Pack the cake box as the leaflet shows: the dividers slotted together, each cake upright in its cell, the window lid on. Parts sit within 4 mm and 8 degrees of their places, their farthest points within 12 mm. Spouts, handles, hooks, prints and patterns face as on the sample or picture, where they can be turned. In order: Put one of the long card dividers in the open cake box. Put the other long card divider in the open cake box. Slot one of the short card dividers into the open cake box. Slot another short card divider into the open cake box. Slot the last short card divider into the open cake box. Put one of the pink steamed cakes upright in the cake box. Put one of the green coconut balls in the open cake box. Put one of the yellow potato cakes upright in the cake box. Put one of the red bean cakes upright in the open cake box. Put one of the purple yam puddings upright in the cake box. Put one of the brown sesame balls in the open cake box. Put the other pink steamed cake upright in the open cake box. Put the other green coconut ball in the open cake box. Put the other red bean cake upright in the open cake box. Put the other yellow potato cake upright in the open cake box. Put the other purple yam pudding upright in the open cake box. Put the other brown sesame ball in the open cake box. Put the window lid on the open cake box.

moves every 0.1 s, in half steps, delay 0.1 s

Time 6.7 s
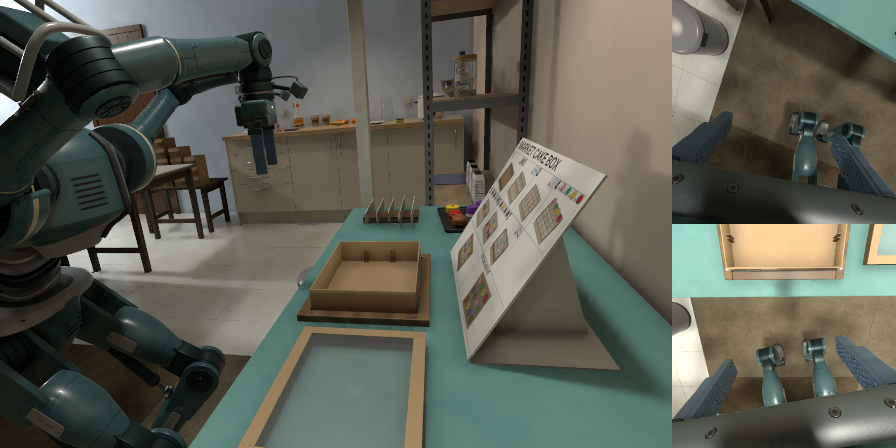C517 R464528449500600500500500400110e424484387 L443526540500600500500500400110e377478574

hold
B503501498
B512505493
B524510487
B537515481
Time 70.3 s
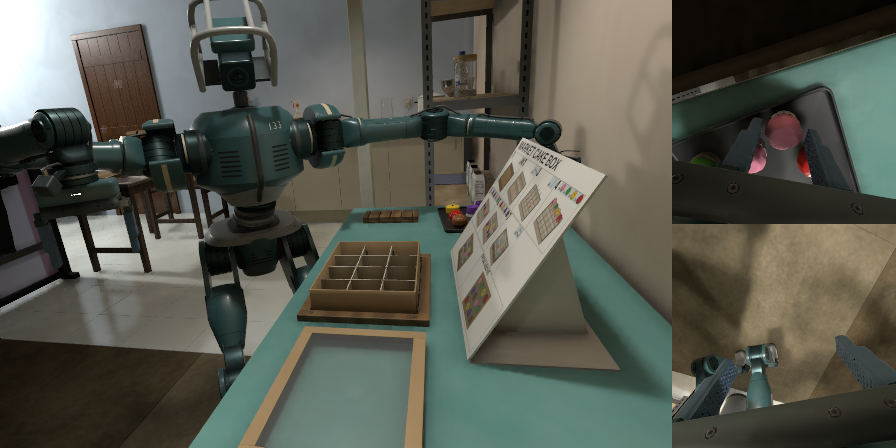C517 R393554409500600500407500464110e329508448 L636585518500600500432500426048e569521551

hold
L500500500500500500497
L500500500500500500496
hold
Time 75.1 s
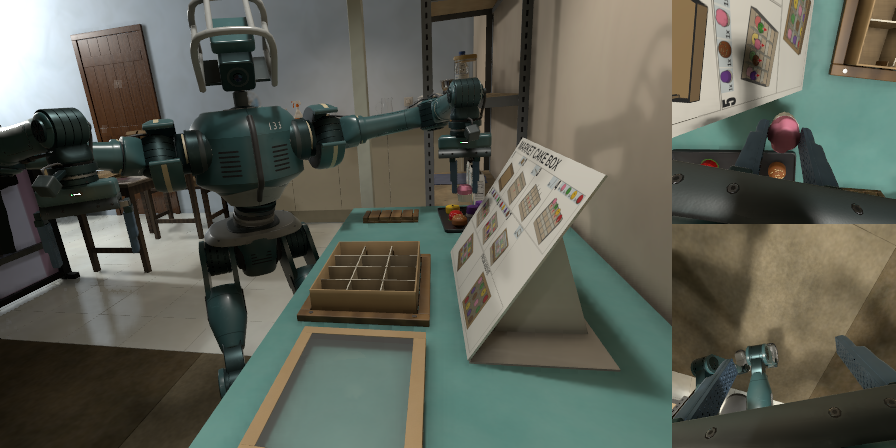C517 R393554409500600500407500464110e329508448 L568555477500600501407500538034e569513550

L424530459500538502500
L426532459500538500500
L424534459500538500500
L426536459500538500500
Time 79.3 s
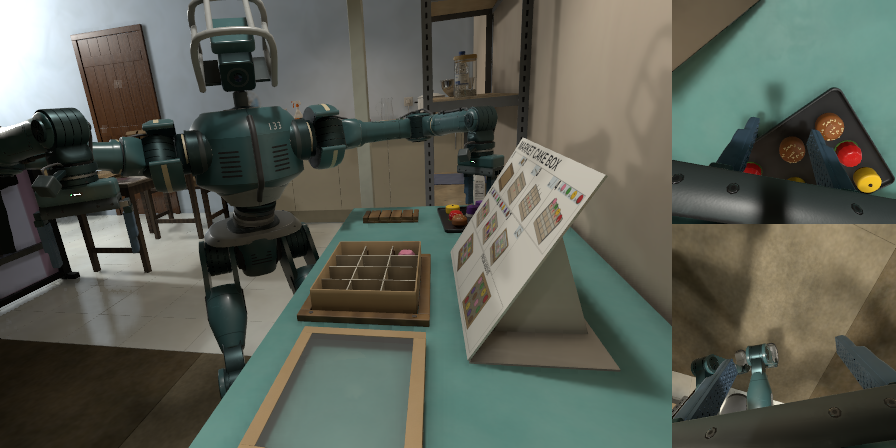C517 R393554409500600500407500464110e329508448 L590571506499600499446500584055e562524576

L585500571e492506514
L587502573e496502508
L587502571e500500498
L587502573
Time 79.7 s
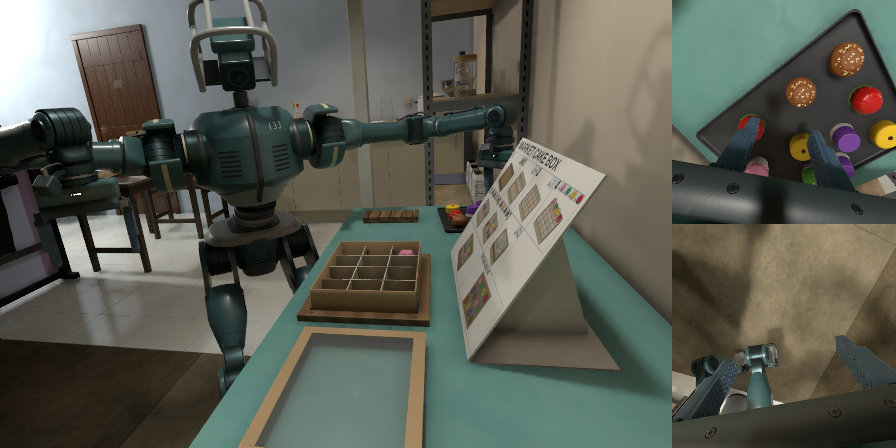C517 R393554409500600500407500464110e329508448 L608571521499600500446500584055e561526579

L587504573
L585512571502500498500
L585518567
L569518555
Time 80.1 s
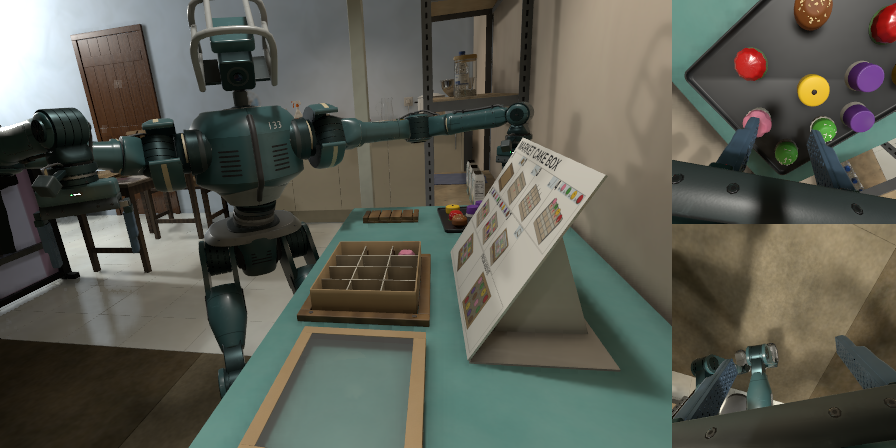C517 R393554409500600500407500464110e329508448 L626572537499600499446500584055e562524575

L552516539
L528508518
hold
L502500500
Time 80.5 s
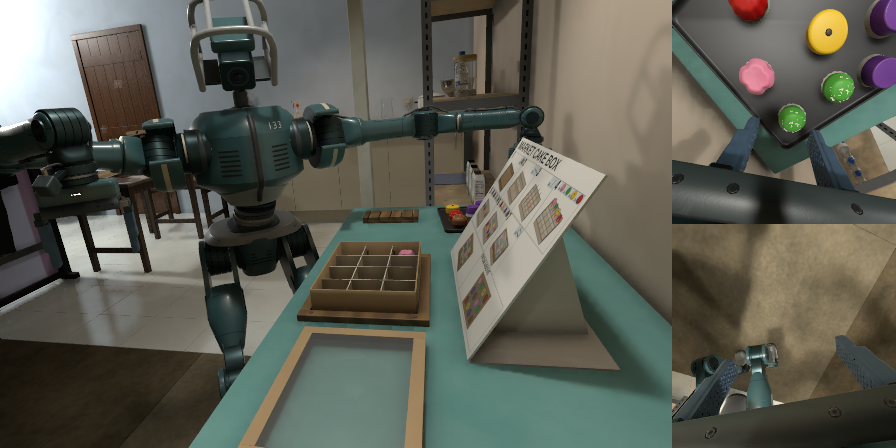C517 R393554409500600500407500464110e329508448 L637576546499600500446500584055e566521567

hold
L500502500
L494510504
L488520508500500500497
L486534510
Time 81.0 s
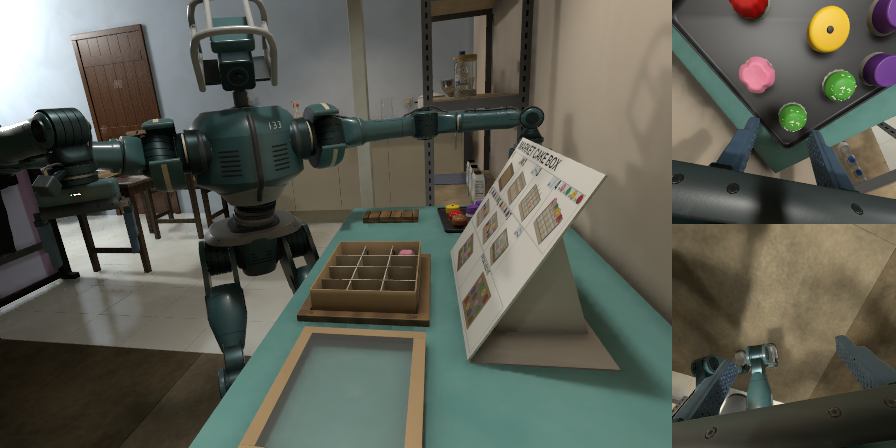C517 R393554409500600500407500464110e329508448 L637577546500600500446500584055e565522568

L490542506500502500497
L494540504
L498530500500500500497
L500516500
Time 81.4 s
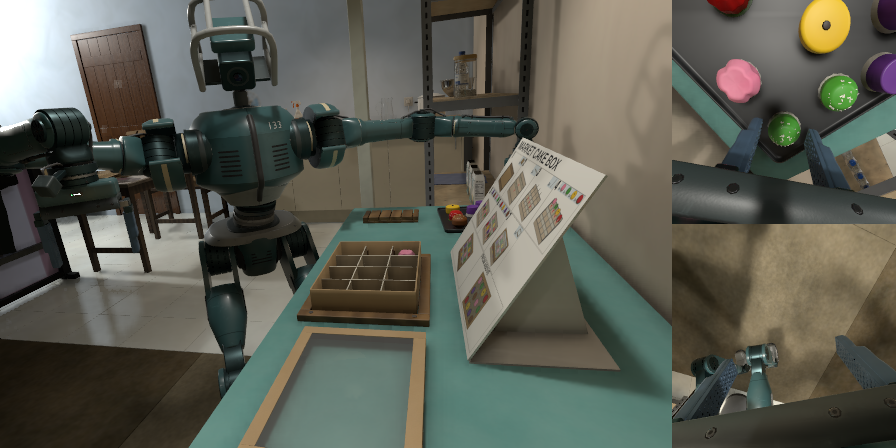C517 R393554409500600500407500464110e329508448 L635584548500600500447500585048e564523571

hold
hold
L500500500500500500497
L500500500500500500496
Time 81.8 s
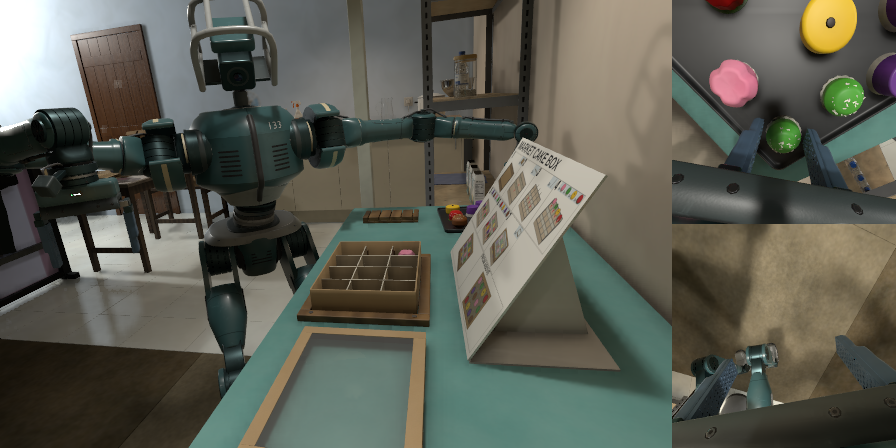C517 R393554409500600500407500464110e329508448 L635586548500600500447500585045e564523571

hold
L500500500500500500497
hold
L500500500500500500497
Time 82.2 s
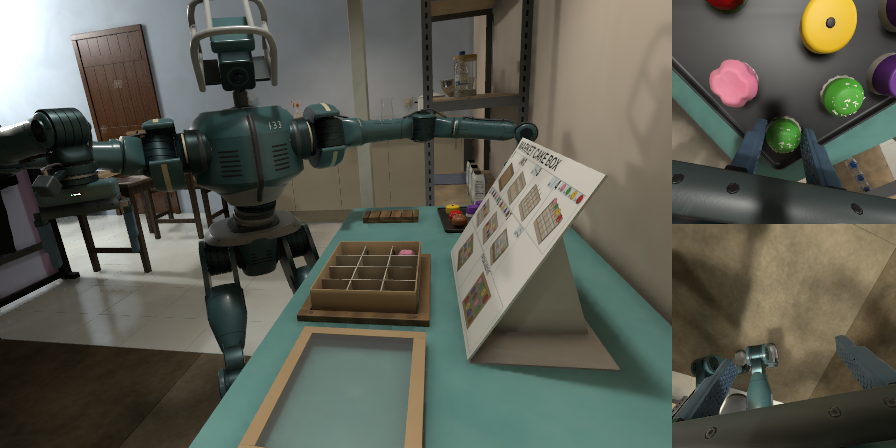C517 R393554409500600500407500464110e329508448 L635587548500600500447500585038e564523571

hold
L500500500500500500497
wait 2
L500496500
L500476500
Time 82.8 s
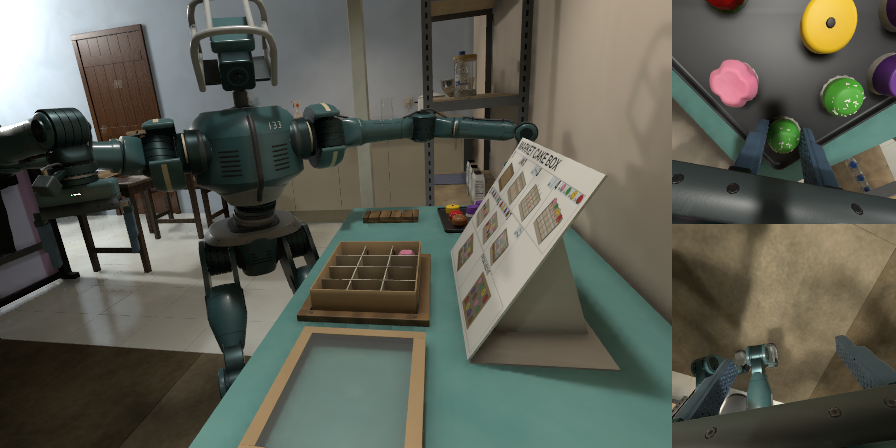C517 R393554409500600500407500464110e329508448 L635587548500600500447500585035e564523571

L500450498
L496428490
L488420478
L469434450
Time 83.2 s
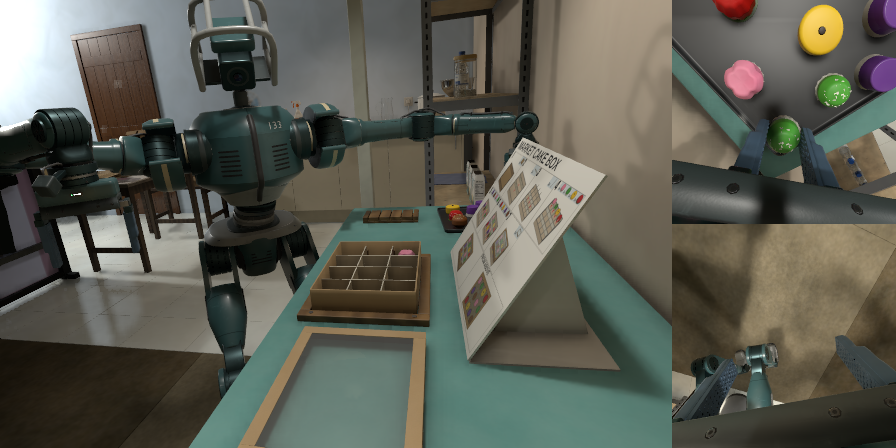C517 R393554409500600500407500464110e329508448 L635577547500600500447500585034e564523572

L451454421
L443464405500502500500
L441468403
L441470403
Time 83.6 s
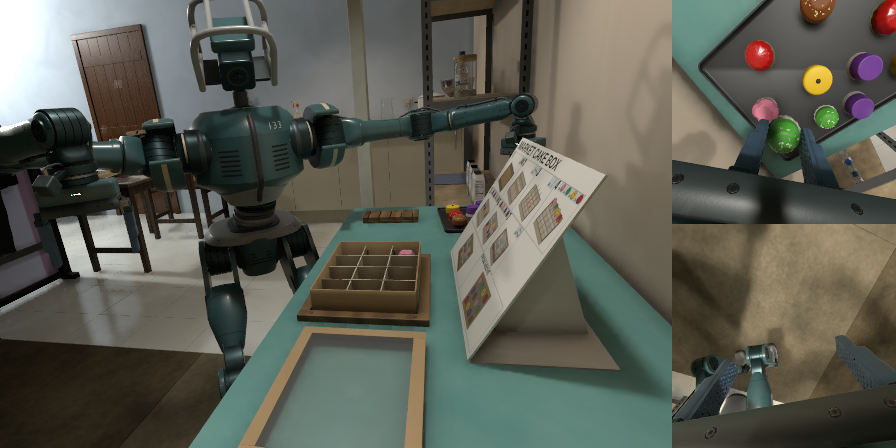C517 R393554409500600500407500464110e329508448 L626566533501600500447500585034e563522573

L441470403
L439472403498502502500
L437472405
L431476409
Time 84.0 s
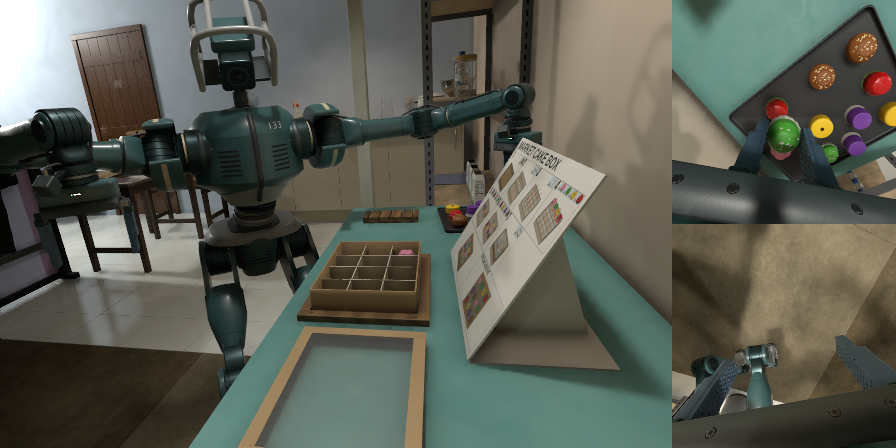C517 R393554409500600500407500464110e329508448 L613559513500600500448500585034e565520568

L425480415500502500500
L417486423
Re502500500 L411490427500502502500e506484470
L405494433e506484468
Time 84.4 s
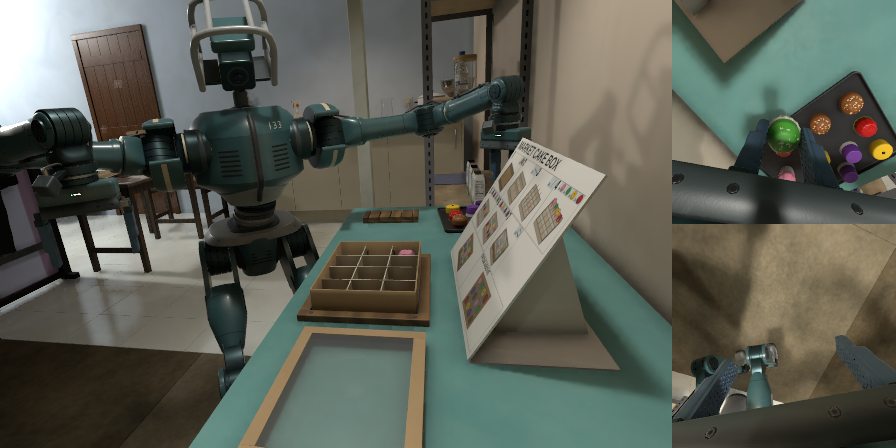C517 R393554409500600500407500464110e329508448 L598554495501600500449500586034e567518561

L403496439e504484470
L401506441498502502500
L403510439
L405516435
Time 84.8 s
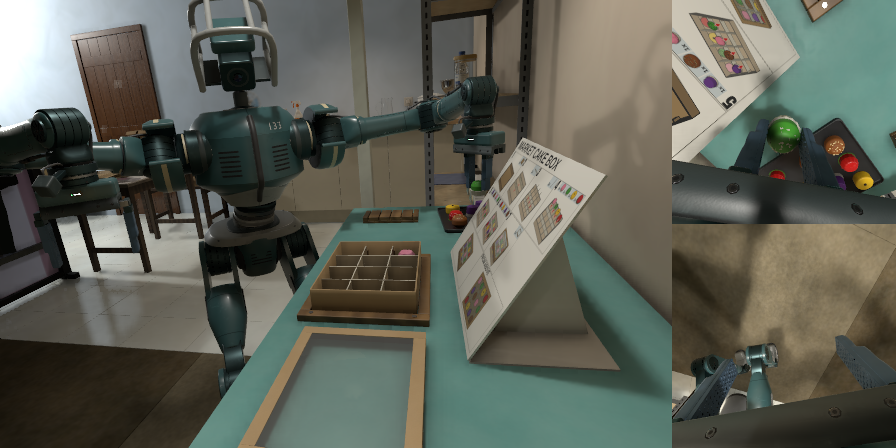C517 R393554409500600500407500464110e329508448 L577554481501600500450500586034e569515554

L407522433500502502500
L411526431e499482426
L415530431e495480424
L415532429
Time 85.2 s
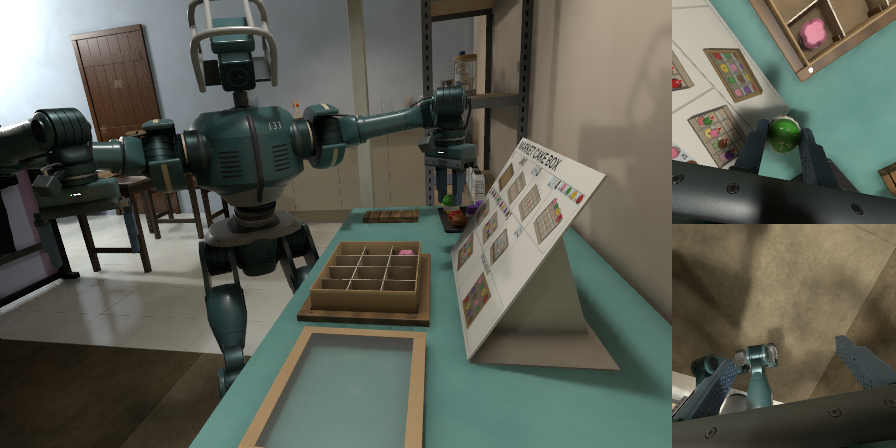C517 R393554409500600500407500464110e329508448 L557558467500600501451500587034e569512540

L415536431500502500500
L417540431
L421542433498502502500
L437536445
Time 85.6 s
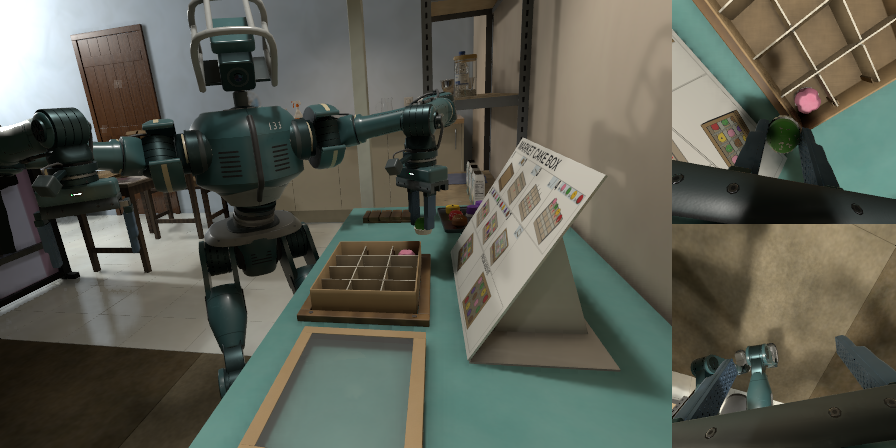C517 R393554409500600500407500464110e329508448 L539566452501600501451499587034e566510521

L454530461e481502450
L476516480
hold
hold
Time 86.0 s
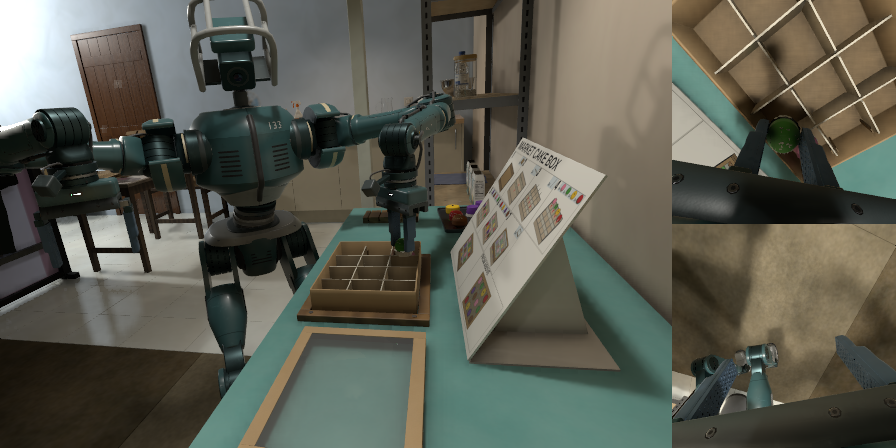C517 R393554409500600500407500464110e329508448 L529572443500600500452500588034e562511510

hold
hold
L500500500
L500506500
L498518500500498500500
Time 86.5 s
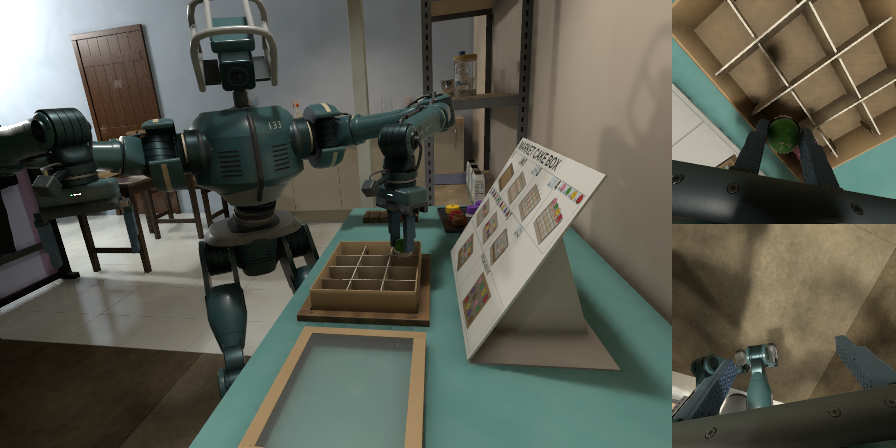C517 R393554409500600500407500464110e329508448 L529572443500600500452500588034e562511510

L498536502
L498550502
L500554502
L500544500
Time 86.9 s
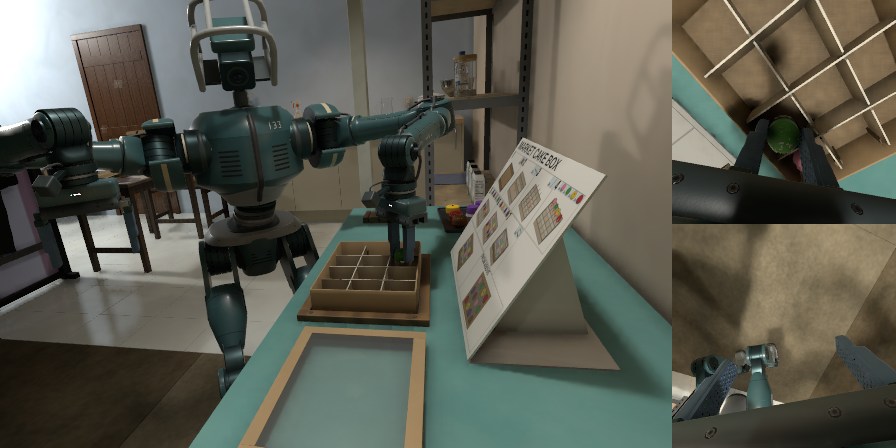C517 R393554409500600500407500464110e329508448 L528579443500600500451500587034e562514510

L500528500500500500506
hold
hold
L500500500
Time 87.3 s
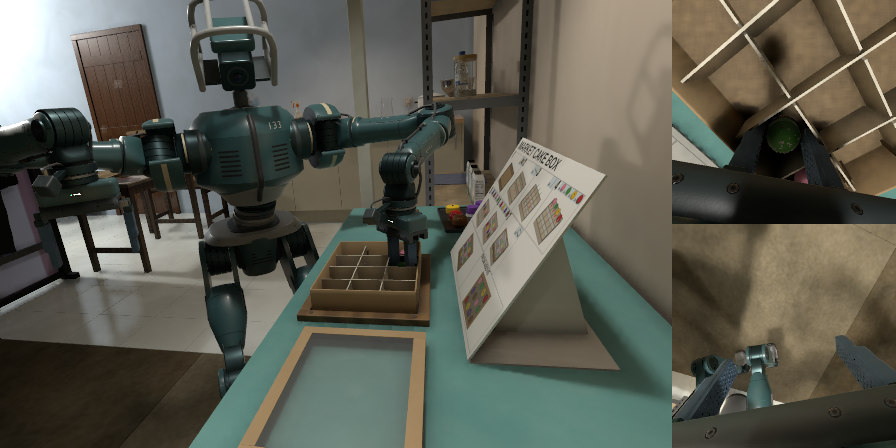C517 R393554409500600500407500464110e329508448 L529586443500600500451500587040e562517509

hold
hold
L500482500
L500464500
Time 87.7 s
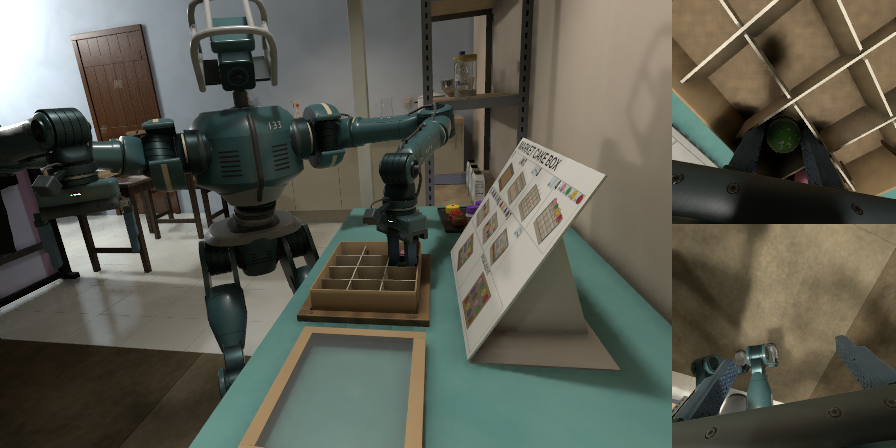C517 R393554409500600500407500464110e329508448 L529586443500600500451500587040e562517509

L500444500
L504436504500500500514e500468508
L528442530
L555460561500498500500
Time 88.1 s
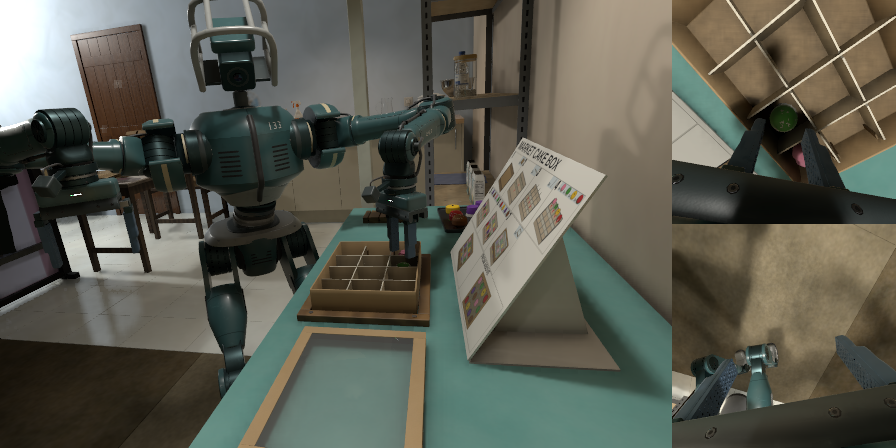C517 R393554409500600500407500464110e329508448 L529574444500600500451500587046e562513510

L571480579
L575494583
L573500583
L575500585502498498500
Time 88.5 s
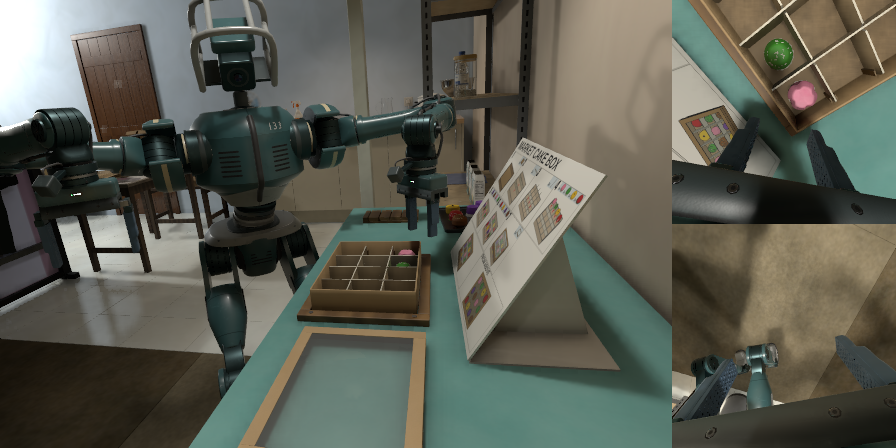C517 R393554409500600500407500464110e329508448 L544570460500600499450500587054e568513529

L575500585
L575502583
L575502583
L575500583500498500500
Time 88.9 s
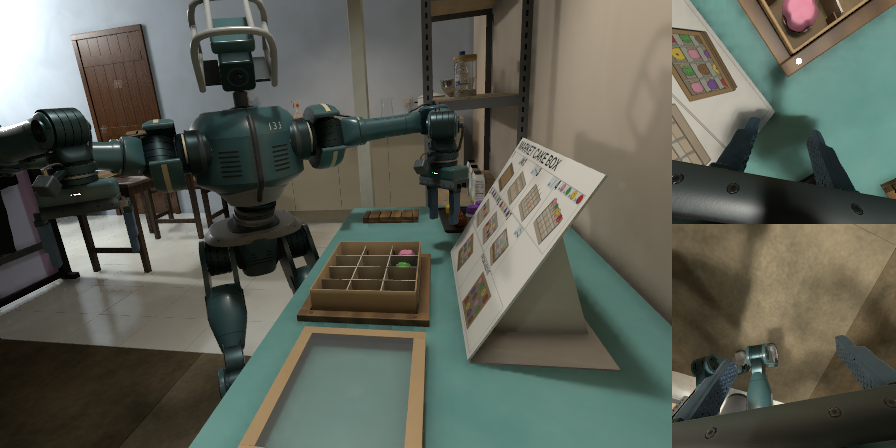C517 R393554409500600500407500464110e329508448 L560570479500600500450500586054e569517551

L575500583
L575500583
L575500583502498498500
L577500585e473520558
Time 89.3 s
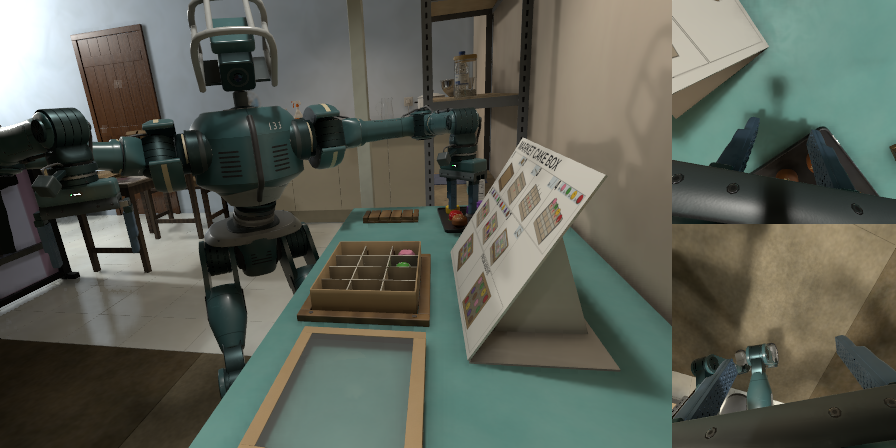C517 R393554409500600500407500464110e329508448 L576570496500600500449500586054e565522569

L575502585e473524550
L575502583
L575502583
L575504583502498498500
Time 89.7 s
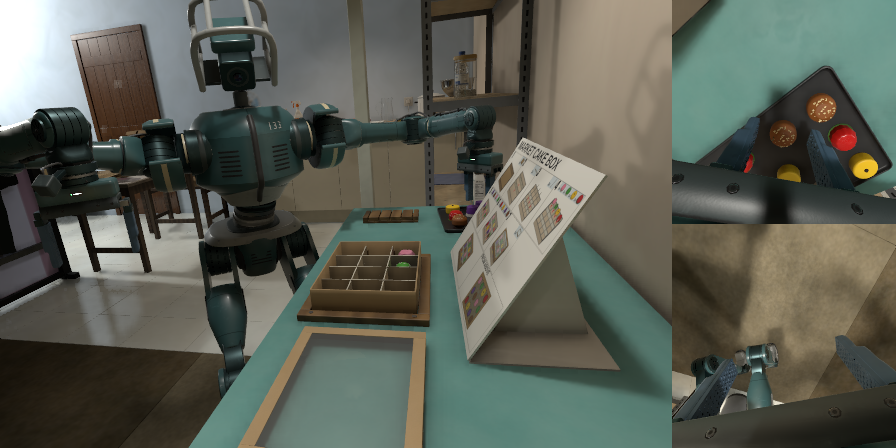C517 R393554409500600500407500463110e329508448 L592571514500600500448500586054e560526580

L575510583
L571518579
L559518565e492510510
L541516548
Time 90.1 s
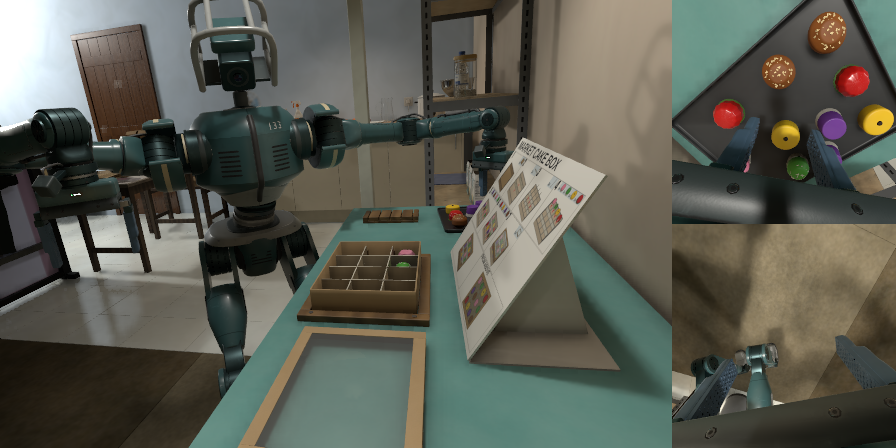C517 R393554409500600500407500464110e329508448 L607574531500600500447500585054e556527586

L522508526
hold
hold
L500500498
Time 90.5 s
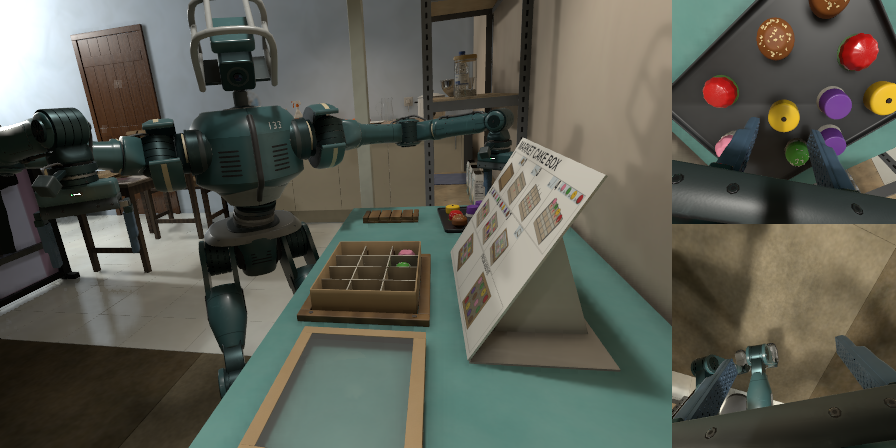C517 R393554409500600500407500464110e329508448 L611575536500600500447500585054e556528586

L500502498500498500500
L500514500
L500528500500498500497
L500542500500500500496
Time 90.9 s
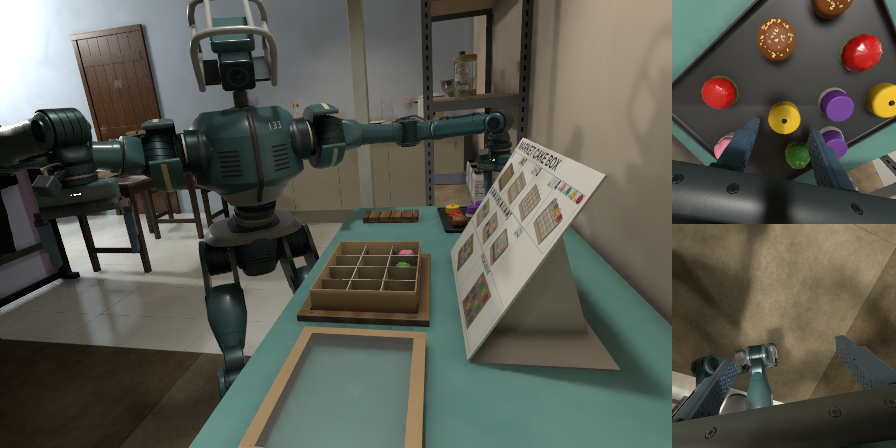C517 R393554409500600500407500464110e329508448 L611577536500600500447500585054e556528586

L500546500
L500544502500500500497
L500534500
L500518500
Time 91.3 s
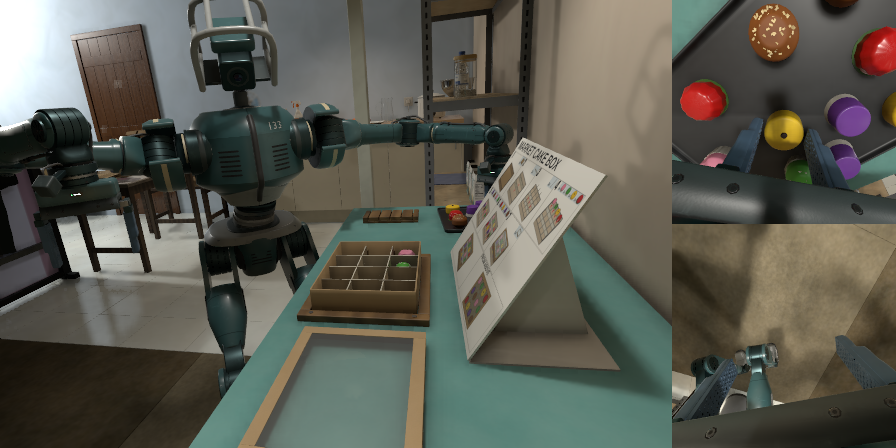C517 R393554409500600500407500464110e329508448 L611586536500600500447500585047e556528586

L500506500
hold
L500500500500500500497
L500500500500500500496
